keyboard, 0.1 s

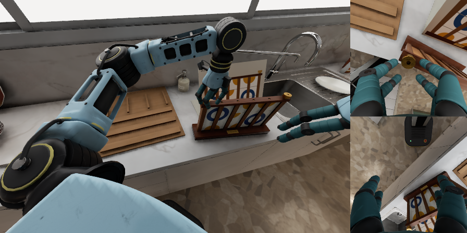R 305 227 117, 0 100 0, -85 0 52, 112, tips 19 -66 131, 19 66 131, -19 66 131, -19 -66 131. L 136 311 352, 1 100 -1, 85 0 53, 42, tips 19 29 131, 19 -29 131, -19 -23 130, -19 24 130. Base. Head 32 49. Camera 1480, 0 75 66, 100 0 0

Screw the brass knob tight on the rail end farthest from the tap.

L> d2 w3 q12 x1 middle 0 -1 0 ring 0 1 0
